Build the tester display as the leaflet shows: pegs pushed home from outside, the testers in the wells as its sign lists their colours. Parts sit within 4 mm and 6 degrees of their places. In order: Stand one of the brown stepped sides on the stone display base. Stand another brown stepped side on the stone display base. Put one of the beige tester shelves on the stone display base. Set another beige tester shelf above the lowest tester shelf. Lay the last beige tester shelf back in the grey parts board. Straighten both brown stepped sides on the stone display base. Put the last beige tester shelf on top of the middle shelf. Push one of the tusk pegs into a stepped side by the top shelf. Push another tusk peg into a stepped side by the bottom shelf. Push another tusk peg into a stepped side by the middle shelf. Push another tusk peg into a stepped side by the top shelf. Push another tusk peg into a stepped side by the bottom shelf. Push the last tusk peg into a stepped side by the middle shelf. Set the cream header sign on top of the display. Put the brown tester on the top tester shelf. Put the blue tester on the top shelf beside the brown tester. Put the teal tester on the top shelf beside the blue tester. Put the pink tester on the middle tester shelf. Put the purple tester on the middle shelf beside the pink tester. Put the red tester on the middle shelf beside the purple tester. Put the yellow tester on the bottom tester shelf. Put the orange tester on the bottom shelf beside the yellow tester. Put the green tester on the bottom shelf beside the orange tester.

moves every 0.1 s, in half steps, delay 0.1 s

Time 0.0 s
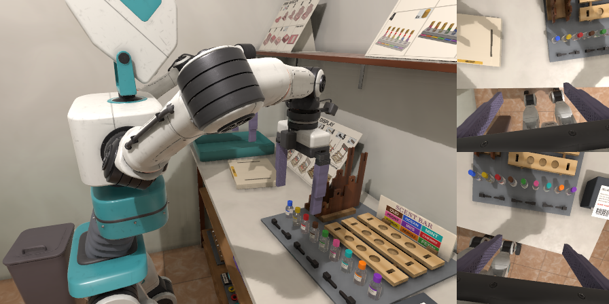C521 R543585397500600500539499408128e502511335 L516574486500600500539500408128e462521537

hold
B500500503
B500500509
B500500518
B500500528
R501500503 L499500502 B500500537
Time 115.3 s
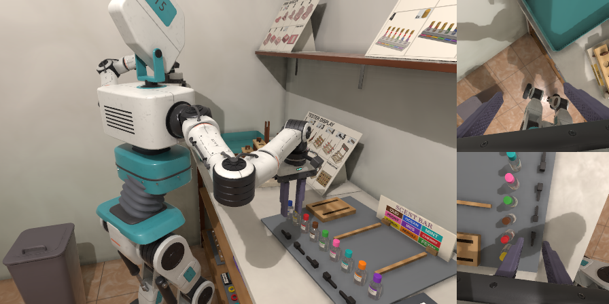C521 R551625439501600500407500463040e506564380 L432574591500600500598500483128e361528598

R500564500500498500500e496502498
R500568500e500504500
R500568500e504504502
R500556500e505502503
R502540501e505502503
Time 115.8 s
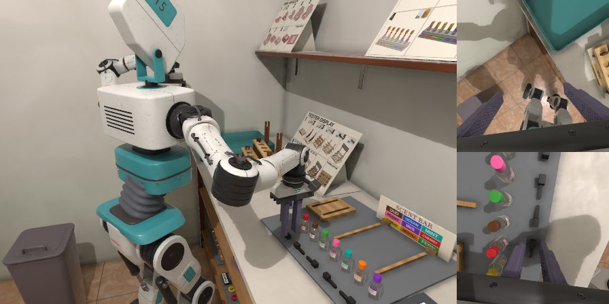C521 R551643439500600500407500462028e506564380 L432574591500600500598500483128e361528598

R500524500
hold
hold
R500500500
hold
R500500500500498500472
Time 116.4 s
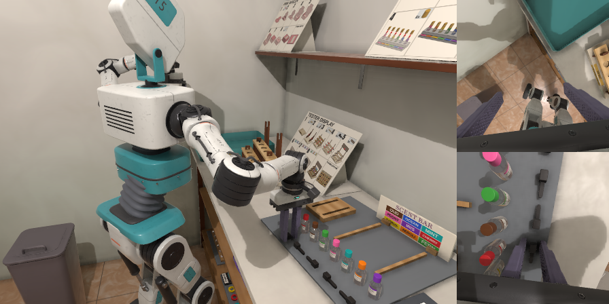C521 R551647439501600500407500462028e507564380 L432574591500600500598500483128e361528598

hold
hold
hold
hold
hold
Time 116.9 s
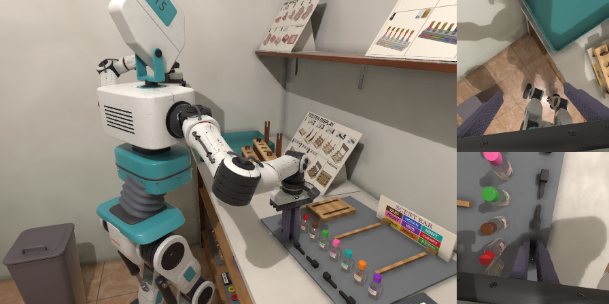C521 R551647439501600500408500461013e507564380 L432574591500600500598500483128e361528598

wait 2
R500492500
R499474502
R492466523499502502500
R478472561499506502500e543502517
R470478588500508500500
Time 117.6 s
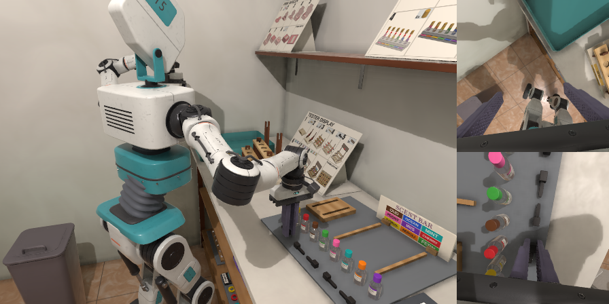C521 R551643440501600500408500462013e508564380 L432574591500600500598500483128e361528598

R468482596500508500500
R465484597502508501500
R464484599502508501500
R464482599502508501500
R467482598502508501500
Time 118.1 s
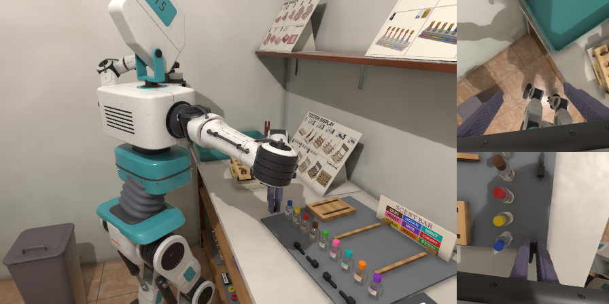C521 R541637467501600499405500469013e531559394 L432574591500600500598500483128e361528598

R467482598502510501500
R465484597502510501500e569458615
R465484597502508501500e557456622
R467482598502508501500e542460623
R466482600502508501500e531466619
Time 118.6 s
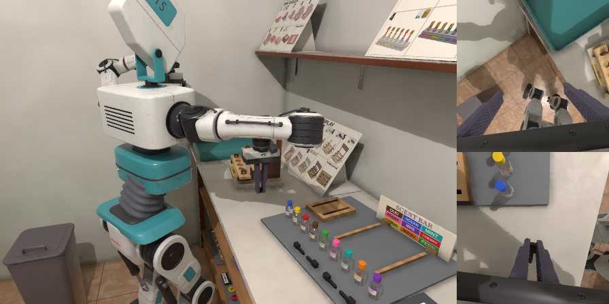C521 R532632494501600499403500477013e553548425 L432574591500600500598500483128e361528598

R465482597502508501500e517474619
R467488594502508501500e508478607
R471502587502506501500
R480514566
R489524537
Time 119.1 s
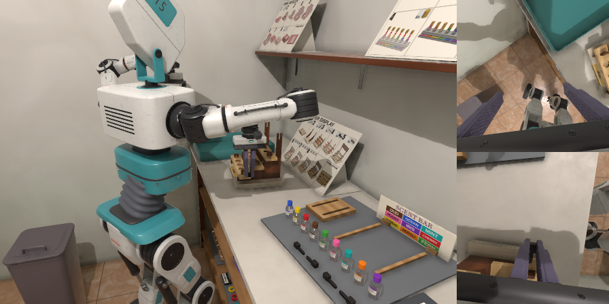C521 R523629520500600499401500484013e557541457 L432574591500600500598500483128e361528598

R497522514
R500510504503502499500
hold
hold
hold
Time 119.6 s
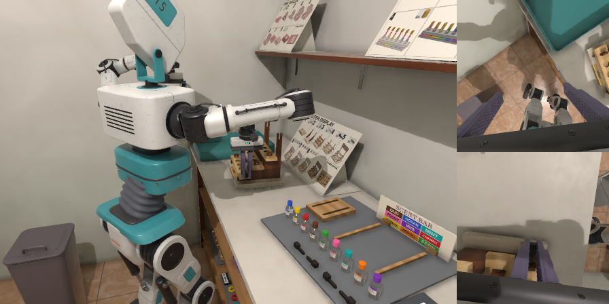C521 R522633525500600500401500486013e557543463 L432574591500600500598500482128e361528598

R500504500
R499508502500498500500
R498510504
R498506508
R499502511
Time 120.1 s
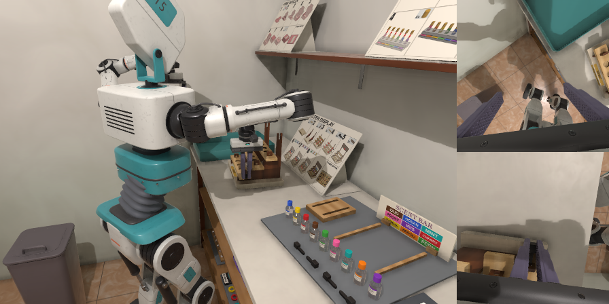C521 R521635526500600500401500485013e557544464 L432574591500600500598500483128e361528598

R499500511
R499500511
R498500512
R498500512
R499500511
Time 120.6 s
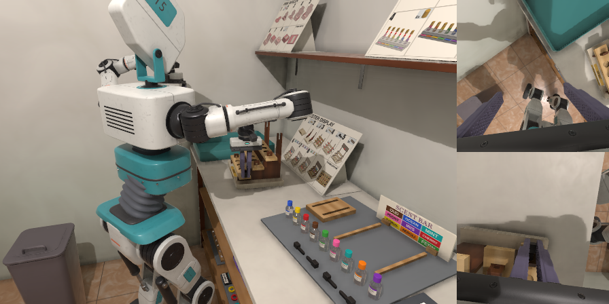C521 R521635529500600500401500485013e556544467 L432574591500600500598500483128e361528598

R497500510
R499500511
R499500511
R499500511
R499500511
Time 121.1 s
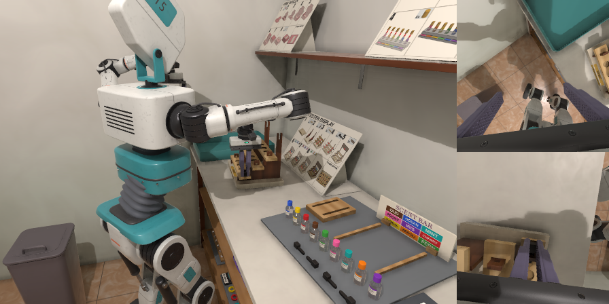C521 R520635532500600500401500485013e555544470 L432574591500600500598500483128e361528598

R498500512
R499500511
R501500503
R501500498502500501500
hold
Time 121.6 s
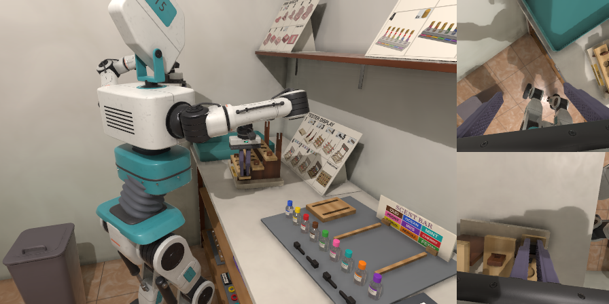C521 R520635534500600500401500485013e555544472 L432574591500600500598500483128e361528598

hold
R500500500500500500514
R500500500500500500508
hold
hold
hold
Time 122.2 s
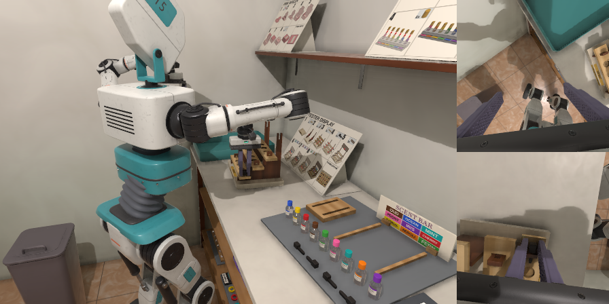C521 R520635533500600500401500485021e555544471 L432574591500600500598500483128e361528598

R500488496
R501466489
R506440476e501468469
R513420459497498501500e503456445
R522416443497496501500
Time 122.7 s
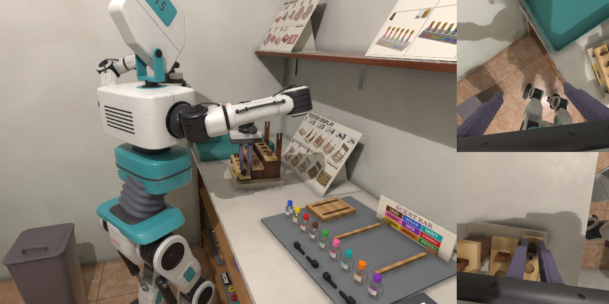C521 R521627531500600501401500485021e556540467 L432574591500600500598500483128e361528598

R526422432500494500500
R530444416500494500500
R535474403497494501519
R538496397497494501500
R540508394498496499500
